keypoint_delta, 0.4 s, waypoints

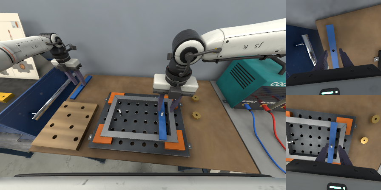R 99 356 223, 0 100 1, 99 0 -12, 42. L -415 430 464, 0 100 -1, 99 0 -15, 50. Base. Head 0 50. Camera 1317, 0 77 64, 100 0 0

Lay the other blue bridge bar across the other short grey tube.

R580471549494499526508499472 L500519500501500501501500501 B500500500
